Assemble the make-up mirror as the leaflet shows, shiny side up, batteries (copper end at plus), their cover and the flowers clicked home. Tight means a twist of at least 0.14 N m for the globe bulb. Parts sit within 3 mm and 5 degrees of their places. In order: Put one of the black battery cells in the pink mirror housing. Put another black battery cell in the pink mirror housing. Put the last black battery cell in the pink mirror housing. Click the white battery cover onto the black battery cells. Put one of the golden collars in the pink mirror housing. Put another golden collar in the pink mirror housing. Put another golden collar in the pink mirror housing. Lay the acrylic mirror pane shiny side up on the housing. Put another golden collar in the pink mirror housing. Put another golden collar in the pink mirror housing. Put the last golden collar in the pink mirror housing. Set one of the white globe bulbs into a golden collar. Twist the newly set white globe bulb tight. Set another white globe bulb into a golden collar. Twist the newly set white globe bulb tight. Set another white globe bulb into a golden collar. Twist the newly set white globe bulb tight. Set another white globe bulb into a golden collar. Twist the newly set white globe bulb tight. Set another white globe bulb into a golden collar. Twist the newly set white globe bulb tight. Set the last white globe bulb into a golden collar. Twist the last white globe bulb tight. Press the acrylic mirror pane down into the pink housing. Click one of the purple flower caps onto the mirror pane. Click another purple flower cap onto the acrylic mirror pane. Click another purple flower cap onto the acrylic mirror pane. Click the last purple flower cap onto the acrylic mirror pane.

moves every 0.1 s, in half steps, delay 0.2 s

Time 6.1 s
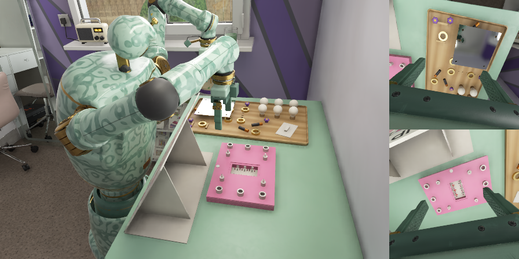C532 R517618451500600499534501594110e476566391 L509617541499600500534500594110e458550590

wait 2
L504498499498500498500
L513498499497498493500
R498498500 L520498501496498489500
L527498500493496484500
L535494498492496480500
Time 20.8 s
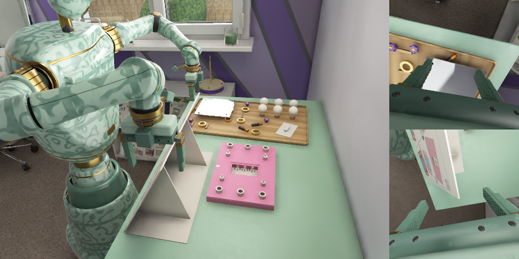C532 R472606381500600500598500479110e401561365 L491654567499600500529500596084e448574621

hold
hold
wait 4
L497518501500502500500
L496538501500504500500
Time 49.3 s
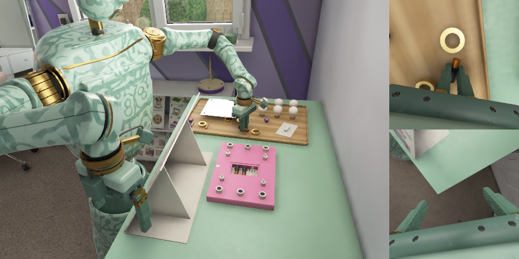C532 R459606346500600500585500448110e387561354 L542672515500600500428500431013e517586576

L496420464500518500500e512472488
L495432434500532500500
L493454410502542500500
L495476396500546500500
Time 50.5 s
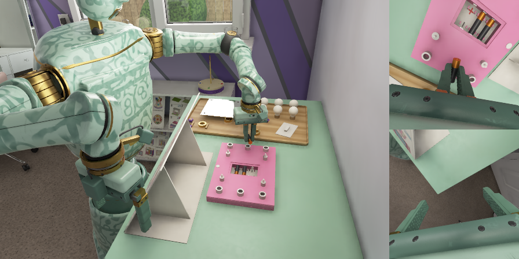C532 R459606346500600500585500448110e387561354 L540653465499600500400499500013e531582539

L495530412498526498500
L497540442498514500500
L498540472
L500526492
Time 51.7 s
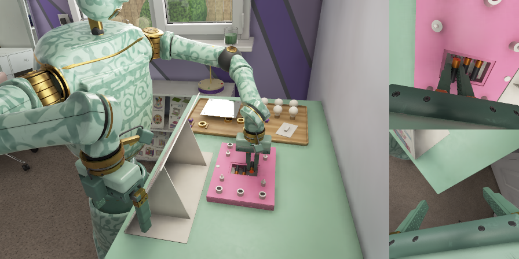C532 R459606346500600500585500448110e387561354 L539666443500600500403500526013e528589512

L500522500
L500520500
L500518502
L500520502
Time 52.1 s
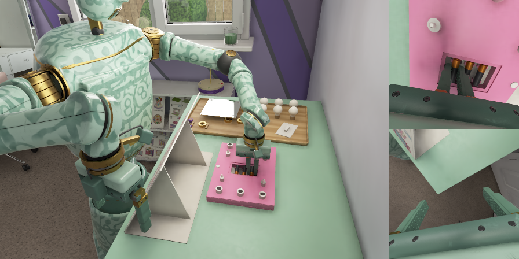C532 R459606346500600500585500448110e387561354 L539671443500600500403500526013e527592512

hold
hold
L500506502
L500500502
hold
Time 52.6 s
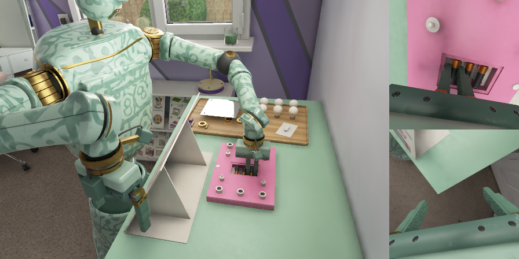C532 R458606346500600500585500448110e387561354 L539672443500600500403500526013e527593511

L500500502500500500510
L500500502500500500503
L500496500
L498476500
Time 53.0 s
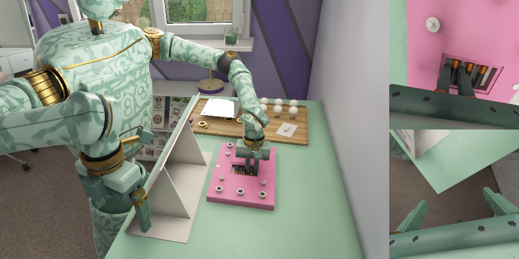C532 R459606346500600500585500448110e387561354 L539672443500600500403500526017e527593512

L498454502
L506434510500502500500
L516428524500504500500
L535438548500506500500
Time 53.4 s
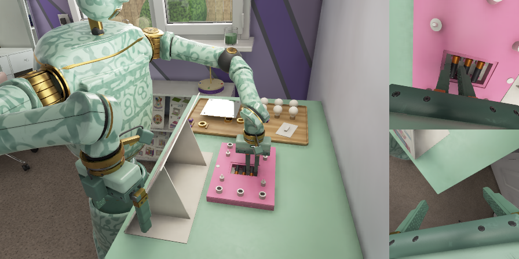C532 R459606346500600500585500448110e387561354 L539666444500600500403500526016e528590513

L549456567500510500512
L559474581500514500500
L563488585500514500500
L563496587500514500500
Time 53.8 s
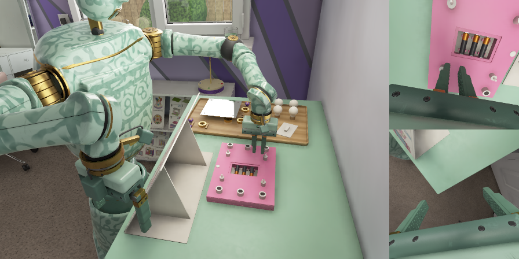C532 R459606346500600500585500448110e387561354 L547654455500600500405501532028e531582522

L565498589500516500500
L565500589500516500500
L565500589500514498500
L563500587500514498500
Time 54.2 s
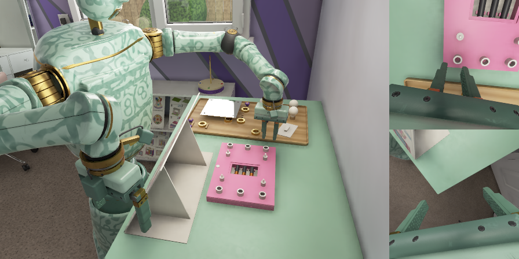C532 R459606346500600500585500448110e387561354 L561654473500600499409500542028e532580536

L565498587502514498500
L565500587502514498500
L563506587500514500500
L561518585500512500500
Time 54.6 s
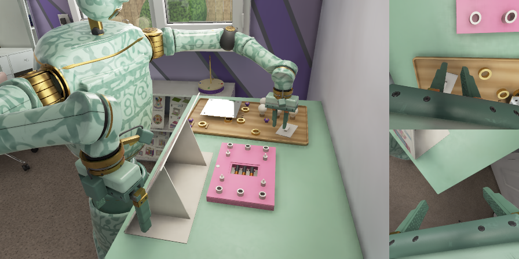C532 R459606346500600500585500448110e387561354 L575654491500600500414500551028e531579546

L555526577500510498500
L539532553
L520534528
L508524510
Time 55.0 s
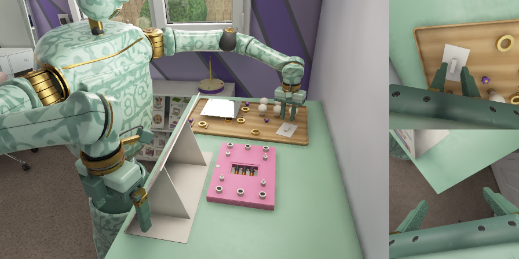C532 R459606346500600500585500448110e387561354 L587658508500600499419500558028e530581549

hold
hold
hold
hold
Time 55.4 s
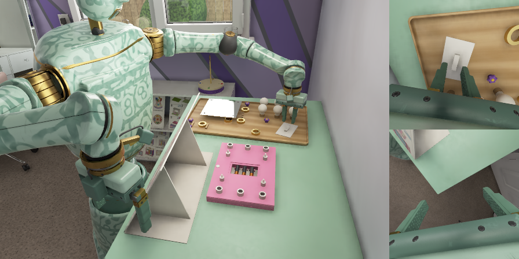C532 R459606346500600500585500448110e387561354 L589662510500600499419500558028e530584547

L498514502
L496528504
L496536502
L498534500
L500528500
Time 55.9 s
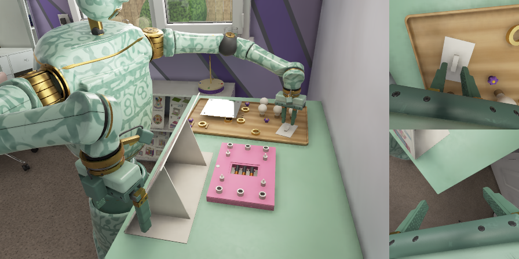C532 R459606346500600500585500448110e387561354 L588665511500600500419500558028e530586547

L500520502
L500510502
hold
hold
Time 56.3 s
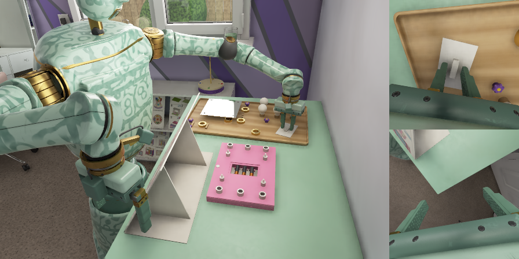C532 R459606346500600500585500448110e387561354 L588671511500600499419500558028e530589545

L498500500502500500472
hold
hold
hold
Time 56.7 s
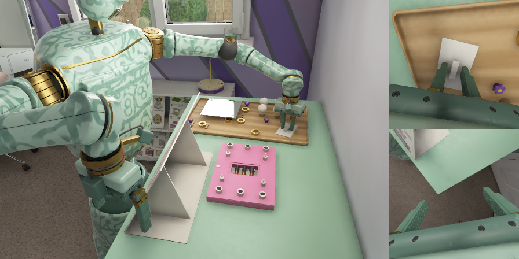C532 R459606346500600500585500448110e387561354 L588672511500600500419500558020e529589544

L500498500
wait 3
L498474500
L496446496500498500500
L486422480500490500500
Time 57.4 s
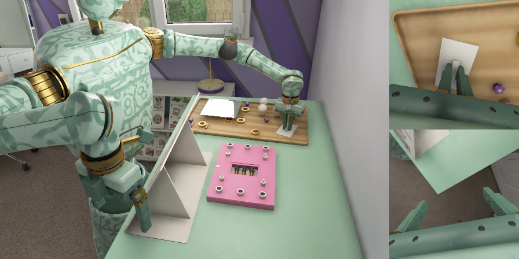C532 R459606346500600500585500448110e387561354 L588671511500600500419500558011e530589544

L471418458500480502500
L455432435500464502500
L443458417500450502500
L437480405498442502500
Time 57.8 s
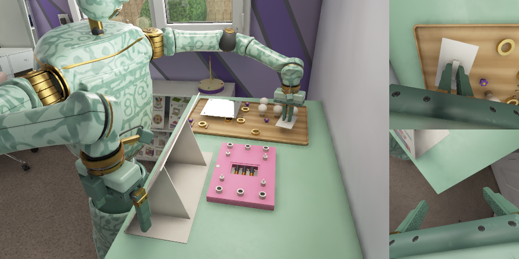C532 R459606346500600500585500448110e387561354 L585656505500600501413500549011e530582549

L437492403498440502500
L435498403500438502500
L435500403500438502500
L435500401498438502500
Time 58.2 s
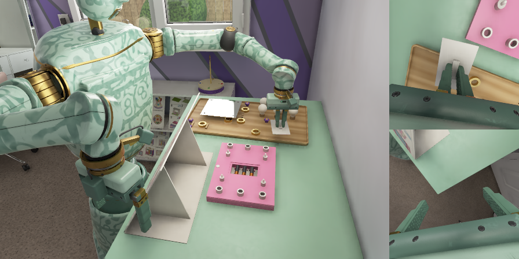C532 R459606346500600500585500448110e387561354 L573652488500600500401500515011e531579544

L437498403498438502500
L435498403500438502500
L435498403500438502500
L435500403500438502500
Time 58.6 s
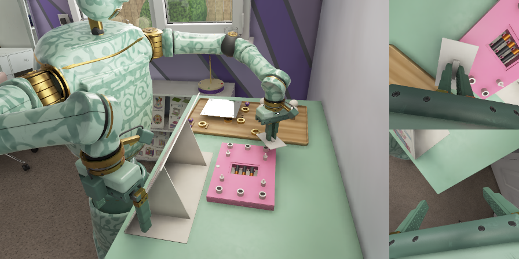C532 R459606346500600500585500448110e387561354 L558652464500600500406500465011e532581533

L437500403500438502500
L435500403500440500500
L437498403500442500500
L437498405500452500500
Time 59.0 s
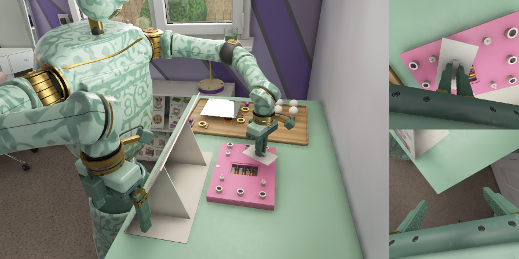C532 R459606346500600500585500448110e387561354 L545652444500600501431500428011e530584516

L441500411500468500500
L449500427500482500500
L465498450
L482498474
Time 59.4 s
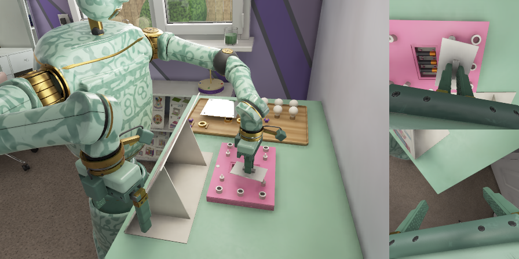C532 R459606346500600500585500448110e387561354 L533652426500600501454501411011e523586497

L494498492498500500500
hold
hold
B499500505
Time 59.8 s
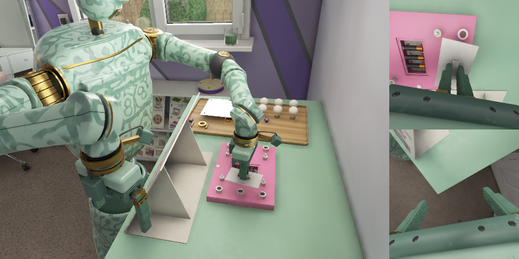C532 R459606346500600500585500448110e387561354 L528652419500600500457500410011e519587491

B494499519
B489498537
B486497550
B485497552
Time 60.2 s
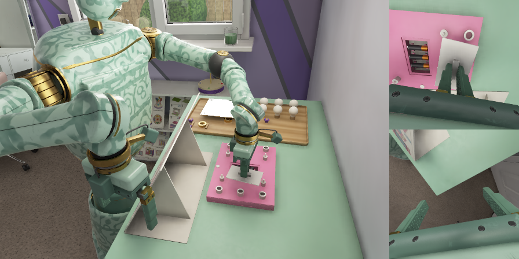C532 R463607348500600500587500451110e389561354 L530653424500600501460501408011e519587494

B487498543
B492499526
hold
hold
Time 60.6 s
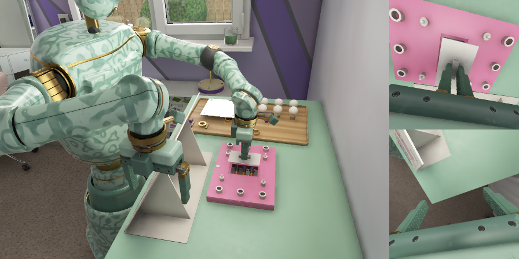C532 R476606360500600500593500463110e403561355 L532652445500600500473500404011e512587512

hold
hold
hold
L500514502
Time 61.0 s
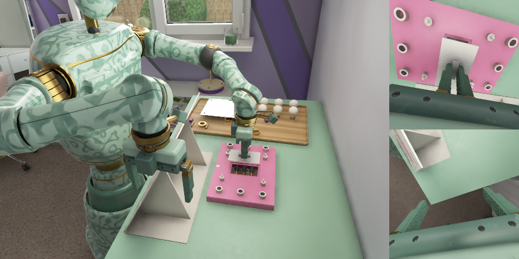C532 R477606360500600500593500464110e404561356 L532652445500600500473500404011e511587514

L502528502
L502536502
L502532500
L500520500
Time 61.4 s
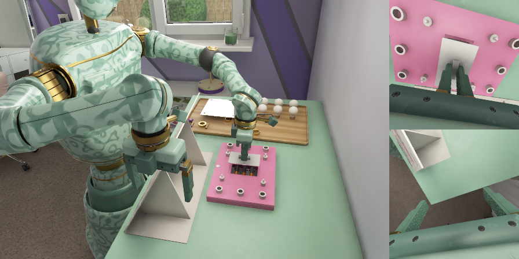C532 R477606360500600500593500464110e404561356 L533656445500600500473500404011e510588514

hold
hold
hold
L500512500503500496500
L500524500507498493500
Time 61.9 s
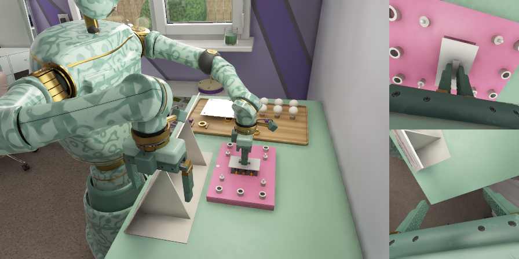C532 R477606360500600500593500464110e404561356 L533660445500600500473500404011e510591513

L500530500507498493500
L500526500
L500516500
L498508500
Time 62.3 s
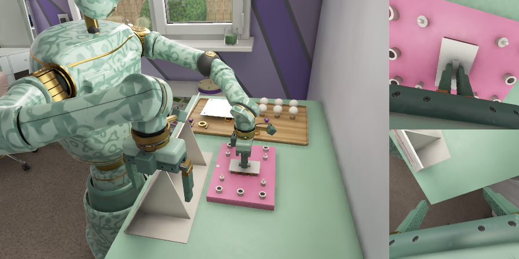C532 R477606360500600500593500464110e404561356 L533664445503600504474505403011e508593511

hold
hold
L496498499
L492498497
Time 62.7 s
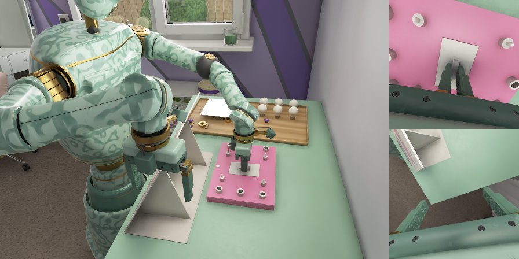C532 R477606360500600500593500464110e404561356 L533667445504600504474505404011e507594510

L492500497
L494502497498500502500
L494504499495500505500
L496506499492500509500
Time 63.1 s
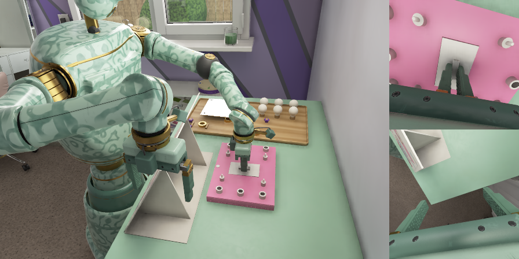C532 R477606360500600500593500464110e405561356 L533667445505600504474505404011e507594510

L498512500
L498518502495500503500
L498524502
L500528502
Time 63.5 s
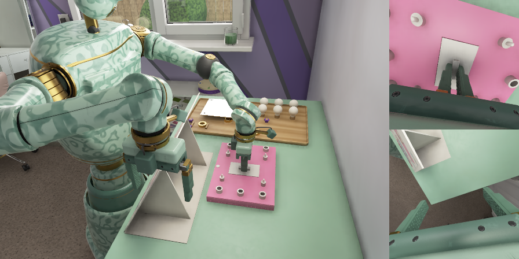C532 R477606361500600500593500464110e404561356 L533667445501600501474501403011e508595511

hold
hold
hold
L498514502
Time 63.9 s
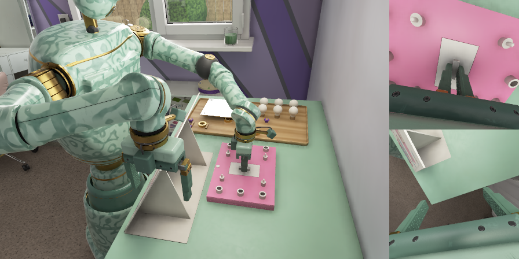C532 R476606361500600500593500464110e404561356 L533667445501600500474500403011e508595511

L498502502
L498498502
L498498502500500502511
hold
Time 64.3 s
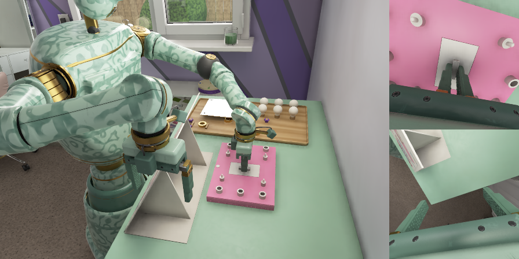C532 R477606360500600500593500464110e404561356 L533667445501600500474500403011e508595512

L498494502
L500474502
L498452510
L496442536
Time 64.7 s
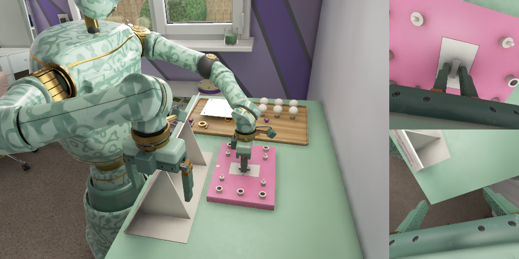C532 R477606360500600500593500464110e404561356 L532666445500600500474500403022e508595512

L493446566500502500530
L493462592
L492478608502502500500
L489490618502504500500
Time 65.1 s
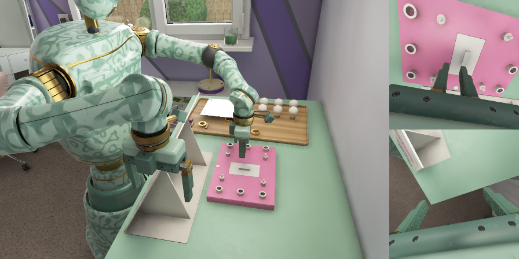C532 R477606360500600500593500464110e404561356 L532655454501600499473499404036e513589522

L484496619
L478500618502504502500
L471502617
L461502613502504500500
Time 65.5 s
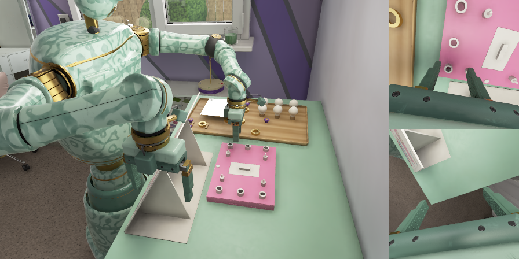C532 R477606360500600500593500464110e404561356 L529653478501600499471500404052e516586547

L451502610
L442502606502504500500
L435502601
L429504596502504502500
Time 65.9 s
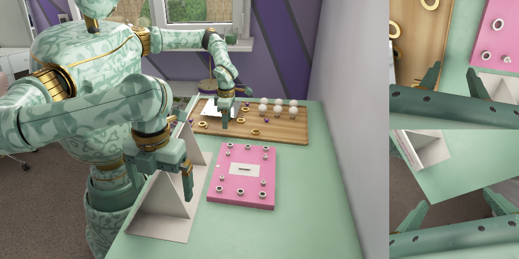C532 R477606360500600500593500464110e404561356 L521653501501600500469500405052e512585570

L426506593
L424516591
L429526584502502500500
L449534561
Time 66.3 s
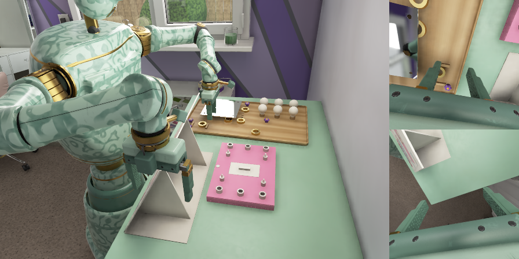C532 R477606360500600500593500464110e404561356 L508654519500600500467500406052e501584590

L472536534
L488524514
hold
L500500500
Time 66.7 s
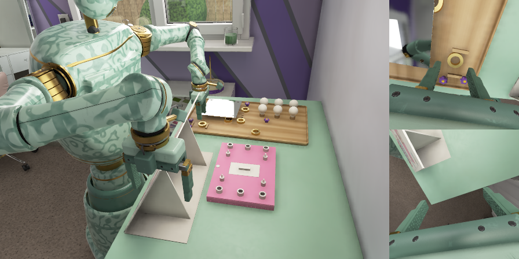C532 R477606360500600500593500464110e404561356 L498660531500600500466500406052e490584601

L500500500
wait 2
L501514496
L503530492
L503540492
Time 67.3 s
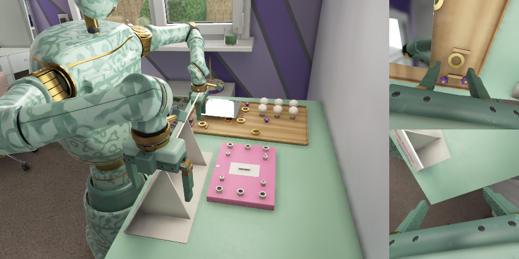C532 R477606360500600500593500464110e404561356 L497661532500600500466500406052e490584601

L501540496
L498532500
L500522500
L500510500
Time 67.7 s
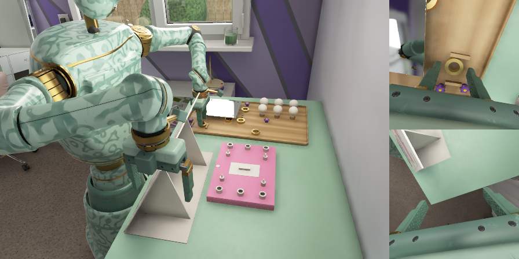C532 R477606360500600500593500464110e404561356 L498669530500600500466500406052e492588598

hold
hold
L500500500498500500460
L500500500500500500460
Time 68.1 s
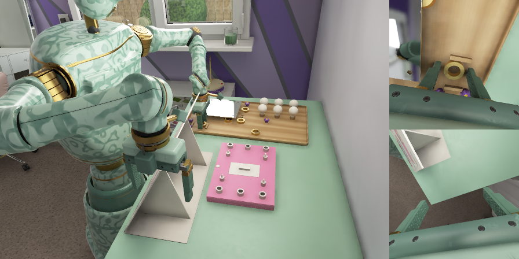C532 R477606360500600500593500464110e404561356 L498672531500600500466500406052e493589598

L500498500500500500465
hold
hold
hold
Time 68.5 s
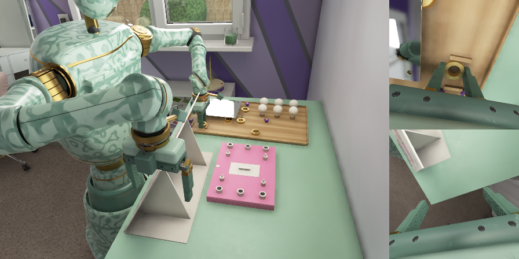C532 R477606360500600500593500464110e404561356 L498672530500600500466500406035e493589598

L498480502
L500456500
L504434488
L510426473
L525434449
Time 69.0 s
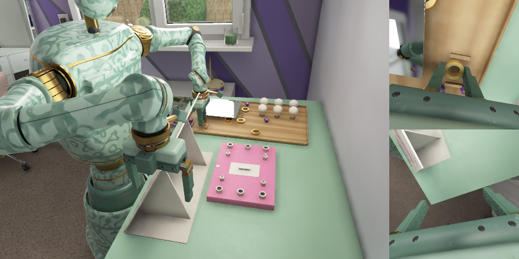C532 R477606360500600500593500464110e404561356 L498669531500600500466500406035e492587599

L534452429e556490440
L542472416
L545486410
L546492406
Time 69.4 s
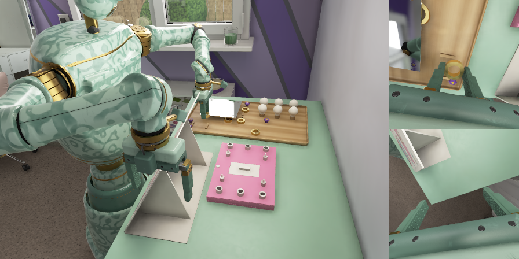C532 R477606360500600500593500464110e404561356 L503654521500600500466500406035e499584592

L546496408498500500500
L546500408
L545504410
L545510412
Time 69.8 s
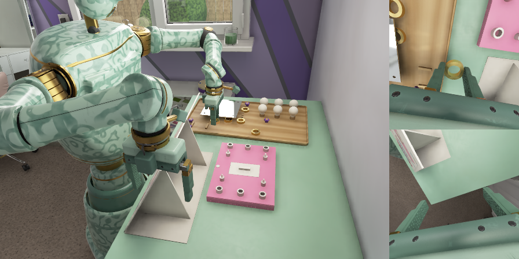C532 R477606360500600500593500464110e404561356 L512653502500600501466500406035e510585573

L542518420
L530526442
L518528466
L508520489
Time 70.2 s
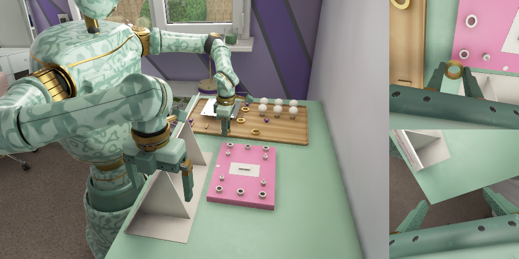C532 R477606360500600500593500464110e404561356 L522655483500600501466500406035e515588555

L502508498
hold
hold
L500510500506500515500
